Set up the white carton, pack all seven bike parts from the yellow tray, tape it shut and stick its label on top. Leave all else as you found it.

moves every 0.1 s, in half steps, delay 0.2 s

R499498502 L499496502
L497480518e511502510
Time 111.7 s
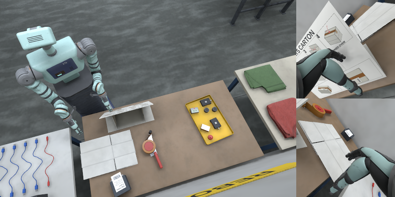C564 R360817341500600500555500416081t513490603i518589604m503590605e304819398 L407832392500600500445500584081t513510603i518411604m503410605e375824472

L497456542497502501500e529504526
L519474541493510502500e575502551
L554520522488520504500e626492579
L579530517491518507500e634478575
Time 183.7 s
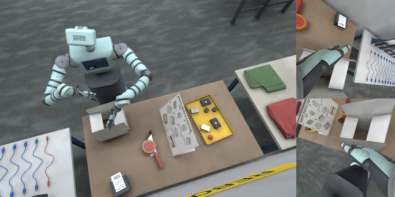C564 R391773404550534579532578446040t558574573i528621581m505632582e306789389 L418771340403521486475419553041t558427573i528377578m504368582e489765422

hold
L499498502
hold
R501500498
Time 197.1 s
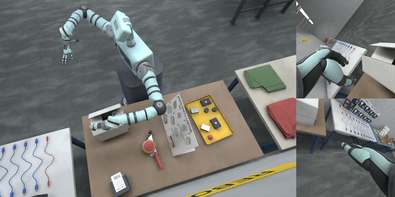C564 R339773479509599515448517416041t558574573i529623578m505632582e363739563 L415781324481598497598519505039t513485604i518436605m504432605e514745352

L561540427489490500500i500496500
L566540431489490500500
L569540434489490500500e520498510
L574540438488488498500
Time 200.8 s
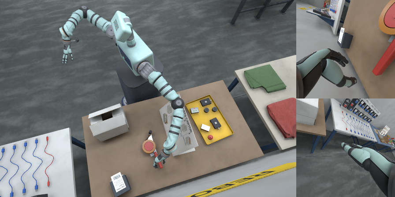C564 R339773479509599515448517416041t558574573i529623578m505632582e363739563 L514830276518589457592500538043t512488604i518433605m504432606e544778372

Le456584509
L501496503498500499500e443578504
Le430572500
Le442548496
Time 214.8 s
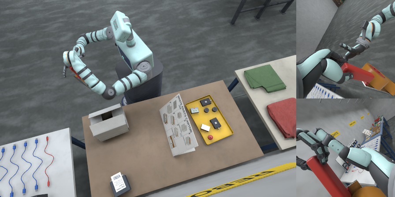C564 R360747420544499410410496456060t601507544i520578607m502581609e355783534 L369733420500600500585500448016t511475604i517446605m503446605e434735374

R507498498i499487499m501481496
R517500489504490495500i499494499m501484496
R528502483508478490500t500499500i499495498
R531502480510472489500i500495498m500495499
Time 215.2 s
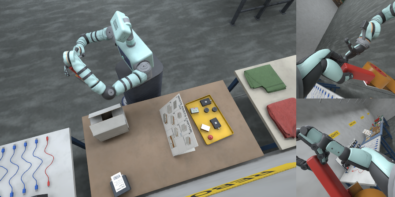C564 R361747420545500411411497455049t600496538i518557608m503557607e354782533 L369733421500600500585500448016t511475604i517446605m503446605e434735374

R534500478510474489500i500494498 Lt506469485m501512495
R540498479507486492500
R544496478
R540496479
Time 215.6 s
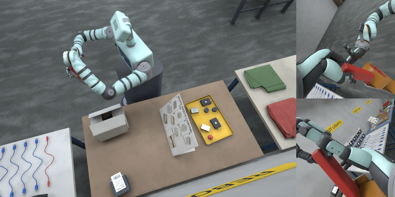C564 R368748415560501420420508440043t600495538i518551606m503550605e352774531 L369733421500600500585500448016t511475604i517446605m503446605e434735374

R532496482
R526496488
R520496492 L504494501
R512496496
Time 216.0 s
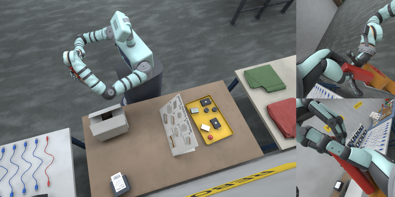C564 R375748411561501421421509440042t600495538i518550605m503550605e352777525 L369733420500600500585500448016t511475604i517446605m503447605e434735374

hold
Rt501501496
hold
Rt501501496i500494499m500494498
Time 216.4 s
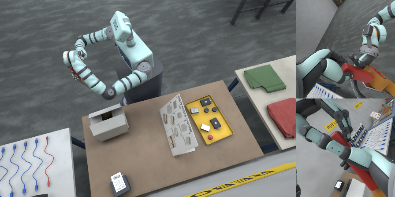C564 R377748410561501421421509440042t600495537i518550605m503550605e352778523 L369733420500600500585500448016t511475604i517447605m503447605e434735374

Rt500502496i499486494m501484491
Ri499486493m501484490
Rt500502498i499489494m501485489
Rt501503498i499493494m501487488
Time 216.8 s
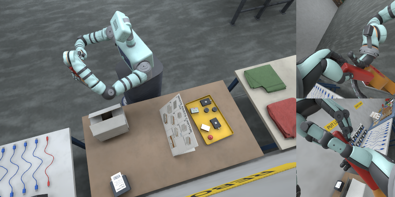C564 R377748410561501420421509440031t601497532i517541602m503540600e352778523 L369733421500600500585500448016t511475604i517447605m503447605e434735374

Rt502504498i499494495m500489487
Rt502504498i499496495m500493489
Rt501504498i500496495m500497492
Rt499500505i500496495m500499493
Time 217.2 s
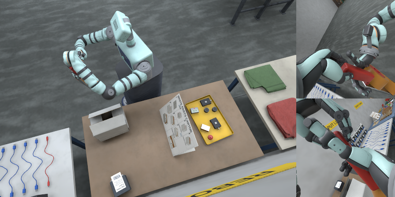C564 R377748410561501420421509440014t602501529i516531595m504524585e352778523 L369733421500600500585500448016t511475604i517447605m503447605e434735374

Rt498497511i501497495m500500494 Lt506468485
Rt499499508i500498496m500500494
Ri500500496m500500494
Rt499499503i499500496m500501494
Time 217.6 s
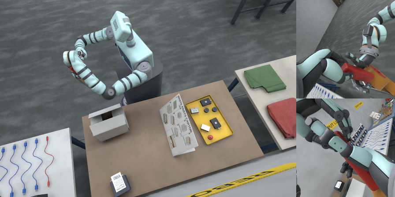C564 R377748410561501421421509440011t602501535i516526589m504522576e352778523 L369733421500600500585500448016t511475604i517447605m503447605e434735374

Rt500500498i500501497m500503497
Rt500498497i500499495m500502495
Rt500498495i500499494m500502495
Ri500498494m500501494
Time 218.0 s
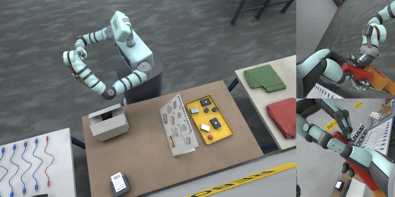C564 R377748410561501421421509440012t601501537i516526584m504524570e352778523 L369733421500600500585500448016t512475604i517447605m503447605e434735374

Rt500497499i500499494m500502495
Rt500499500i500500494m500502495
Rt500500499i500500495m500503495
Rt499497502i499501495m500503495
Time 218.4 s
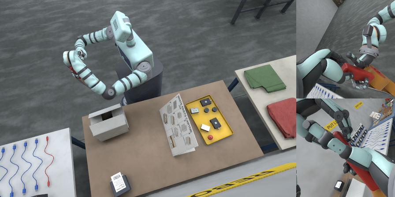C564 R377748410561501421421509440012t602501534i516525576m504526563e352778523 L369733421500600500585500448016t512475604i517447605m503447605e434735374

Rt499498504i499501495m500503495
R504496501t501504497i499501495m500503495
Rt501508490i500501495
Rt501509487i501501495m501503495
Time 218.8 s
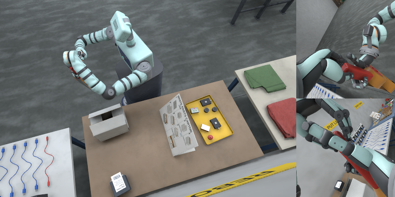C564 R377748410561501421421509440016t601499536i515526569m504529559e352778523 L369733421500600500585500448016t512475604i517447605m503447605e434735374

Lm500510496
Rt500497503i501502496m500504497
Rt499493510i501502496m500504497
Rt497490515i501502496
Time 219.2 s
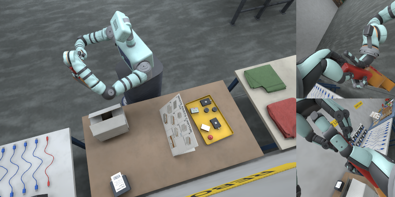C564 R377748410561501420421509440009t602507523i516527564m505530557e352778523 L369733421500600501585501448016t513475604i517447605m503448604e434735374

Rt497492514i500502496
Rt498497508i500502495m500503496
Rt501503497i499502495m500503495
Rt503509485i499503495
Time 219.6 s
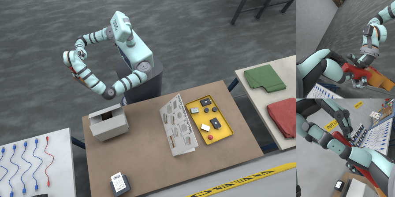C564 R377748410561501421421509440019t600499540i517530559m505531557e352778523 L369733421500600501585501448016t513475604i517447605m502448604e434735374

hold
Rt501503492i501503497m500504497
Rt500501497i502503497 Li500524488m501508497
Rt499500501i503503497m501504498
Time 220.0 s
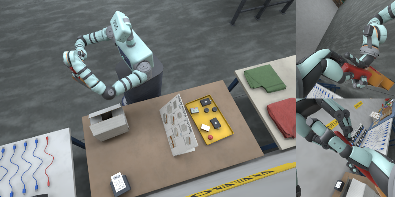C564 R377748410561501420421509440013t603505529i516532557m504530556e352778523 L369733421500600501585501448016t513475604i516446605m502448604e434735374

Rt499500504i502503496m501504498
Rt499499507m501504497
Rt499499508i500502495 L506498502t502475490i499518492m501507498
R502498501500498500500 Lt501491497i499506498m500502499
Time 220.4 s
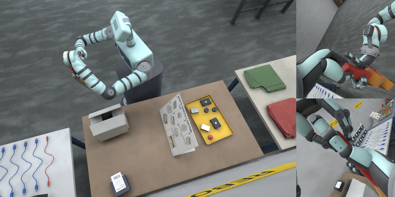C564 R377748410560501420421509440014t602505529i518532557m505532557e352778522 L369733421500600501585501448016t513475604i518447605m503448604e434735374

L504496500t500501500i500499500m500499500
L504496500t500501500i500499500
Lt500502500i500499500m500499500
Lt500502500i500499500m500498500
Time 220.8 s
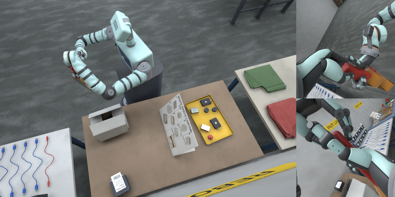C564 R377748410561501421421509440015t601505536i518532557m505532557e352778523 L369733421500600501585501448019t513477604i518444605m503446605e434735374

Lt500506500i500496500m500495500
Lt500510500i500489499m500488500
Lt500514500i500482499m500483500
Lt500513500i500486499
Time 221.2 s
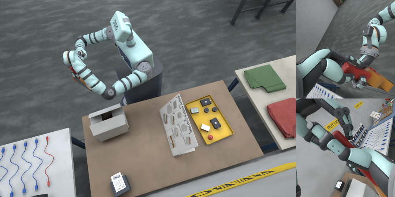C564 R377748410561501421421509439015t601505536i518532557m505532557e352778523 L369733421500600501585500448024t513479604i518442606m503443605e434735374

Li500493500
hold
hold
Li500501500
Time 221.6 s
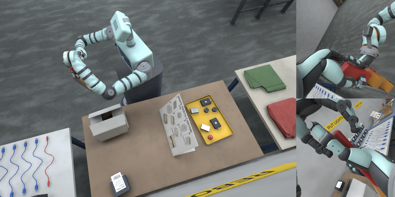C564 R377748410561500421421509439015t601505536i518532557m505532557e352778523 L369733421500600501585500448056t513495604i518426605m503427605e434735374

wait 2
L504496501
L504494501
hold
L504492500
L504490500
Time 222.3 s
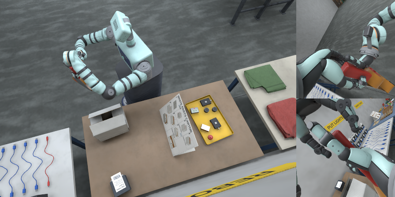C564 R377748410561500421421509439015t601505536i518532557m505532557e352778523 L369733421500600501585500448056t513495604i518426605m503426605e434735374

L502486501
L502480501
L504466501
L504452501e495470519
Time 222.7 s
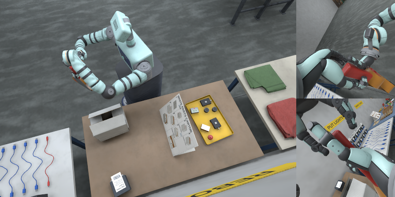C564 R377748410561500421421509439015t601505536i518532557m505532557e352778523 L369730421500600501585500448056t513495604i518426605m503426605e434733375

L504444501e493466525
L504442500
L506462500
L506488502
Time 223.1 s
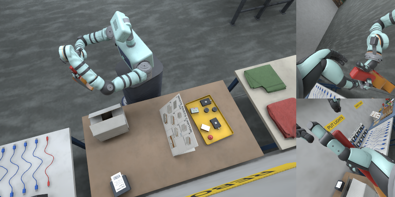C564 R377748410561500421421509439015t601505536i518532557m505532557e352778523 L369719420500600501585500448056t513495604i518426605m503426605e433725379

R504496500
hold
hold
hold
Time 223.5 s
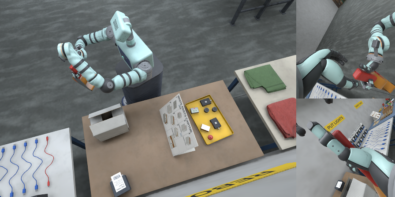C564 R377748410561500421421509439015t601505536i518532557m505532557e352778523 L369718421500600501585500448056t513495604i518426605m503426605e433724380

Rt491497527i499503496m499503495
Rt490497529i498503496m498502494
hold
Rm499502494
Ri500502495m501503494
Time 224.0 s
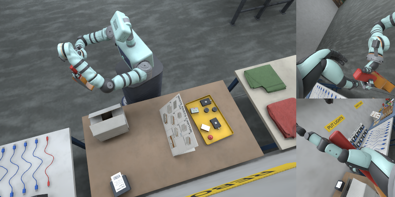C564 R377748410561500421421509439019t594501559i516532557m504532556e352778523 L369718421500600501585500448056t513495604i518426605m503426605e433724380

Ri502502495m502503495
Ri503502495m503503495
hold
hold
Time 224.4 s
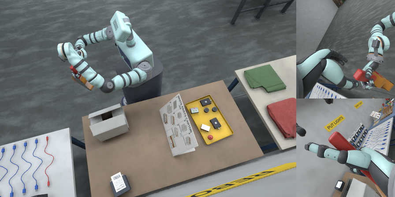C564 R377748410561500421421509439019t592501564i516532556m504531555e352778523 L369718421500600501585500448056t513495604i518426605m503426605e433724380

Rt487509515i499503497m499504498
Rt486508516m498505498
Ri498504497m497505498
Rt493504506i499503496
